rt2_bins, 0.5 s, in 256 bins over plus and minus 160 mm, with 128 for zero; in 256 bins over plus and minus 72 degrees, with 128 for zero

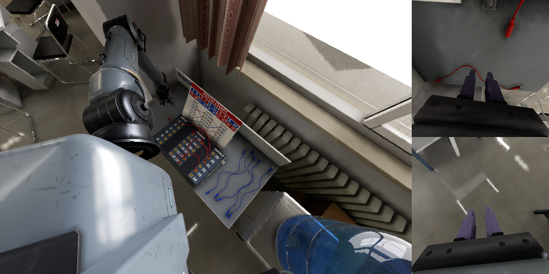R -278 33 820, -51 5 -86, -2 100 7, 24. L 53 718 893, -12 30 -95, -92 -39 0, 24. Base. Head 74 69. Camera 175 54 1745, 10 35 -93, 96 -27 0

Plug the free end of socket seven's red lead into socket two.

0 128 128 128 128 128 128 190 122 119 126 123 123 136 189 128 128 128 128 128
